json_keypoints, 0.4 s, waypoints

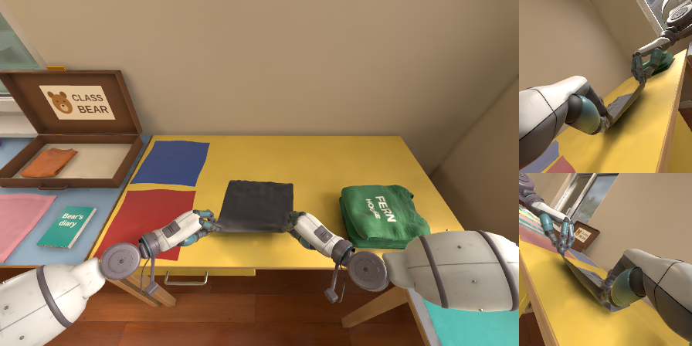R 532 -93 792, 48 40 -78, 60 50 62, 0, tips 19 54 152, 31 64 155, 4 58 154. L 532 151 794, 41 -46 -78, -53 58 -62, 0, tips 18 -54 152, 31 -62 155, 5 -60 153. Base. Head 0 48. Camera 202 0 1423, 67 0 -74, 0 -100 0
{"right": {"points": [474.8, -140.8, 885.8, 526.4, -97.8, 785.9, 538.4, -87.8, 798.4], "thumb": [18.9, 54.1, 152.2], "index": [30.7, 63.9, 155.4], "middle": [3.8, 58.3, 153.7]}, "left": {"points": [482.7, 206.8, 888.4, 527.2, 157.0, 788.1, 537.7, 145.4, 800.5], "thumb": [18.1, -53.8, 152.3], "index": [30.7, -62.0, 154.8], "middle": [5.1, -60.2, 153.3]}, "base": [0.0, 0.0, 0.000], "head": [0.002, 0.837]}

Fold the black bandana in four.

{"right": {"points": [474.3, -141.5, 885.0, 525.7, -98.4, 785.1, 537.7, -88.3, 797.5], "thumb": [25.7, 84.6, 137.8], "index": [28.1, 38.2, 143.3], "middle": [6.5, 50.0, 148.4]}, "left": {"points": [481.7, 206.5, 887.5, 525.9, 156.8, 787.1, 536.5, 145.2, 799.5], "thumb": [25.5, -85.5, 137.2], "index": [28.1, -38.1, 143.4], "middle": [6.6, -51.1, 148.3]}, "base": [0.0, 0.1, 0.000], "head": [0.004, 0.837]}
